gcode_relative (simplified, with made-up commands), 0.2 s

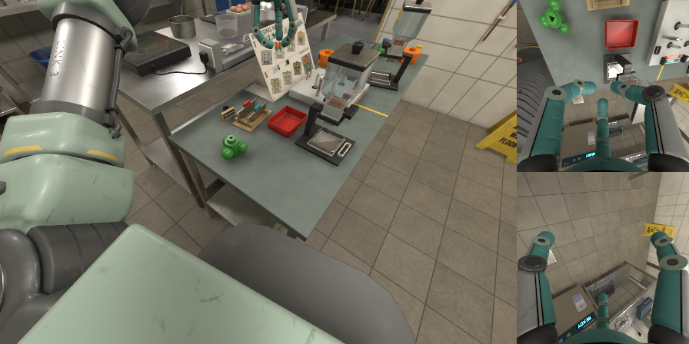R 403 -372 453, 54 -13 -83, 51 -74 44, 142, tips 0 -82 147, 71 41 147, -71 41 147. L 606 236 381, 18 -13 -97, 95 27 14, 24, tips 0 22 144, 17 -10 144, -17 -10 144. Base. Head 27 52. Camera 93 32 562, 55 28 -79, 45 -89 0

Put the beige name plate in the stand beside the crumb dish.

T1 G91 G1 X-0.2 Y0.4 Z0.2
T2 G91 G1 X10.3 Y32.5 Z-35.5 A2.9 B-6.2 C9.4 S23.3
T2 M100 (thumb) 0.0 1.6 1.2
T2 M100 (index) 3.0 -1.9 2.2
T2 M100 (middle) -4.0 -1.9 2.3
